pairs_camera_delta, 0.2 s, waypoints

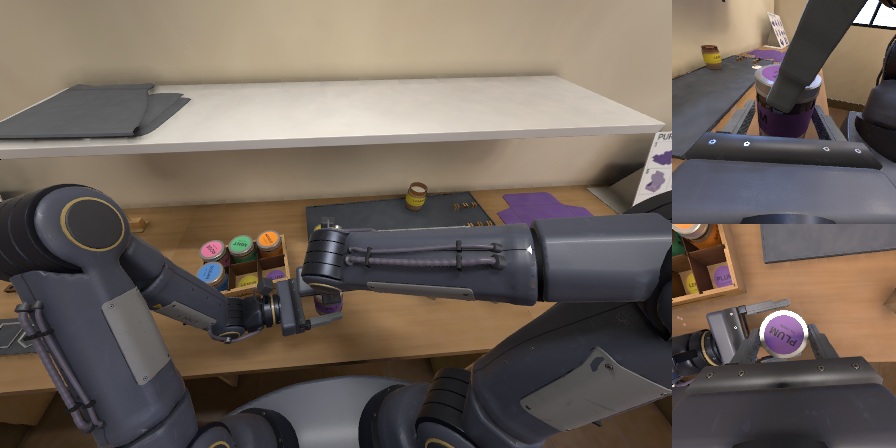R -17 138 528, -5 40 91, 99 -10 9, 67. L -11 172 569, 95 -11 30, 28 69 -66, 81. Base. Head -8 46. Camera 635, 0 -69 -73

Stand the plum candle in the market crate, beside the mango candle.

R: position x=+0 y=-1 z=-1 rotation rx=+0.1 ry=+0.0 rz=+0.1 grip=-10 | L: position x=+0 y=+0 z=+0 rotation rx=+0.0 ry=-0.1 rz=+0.0 grip=+6 | base forward=+0 left=+0 turn_left=+0.0 | head pan=+0.1 tilt=+0.0
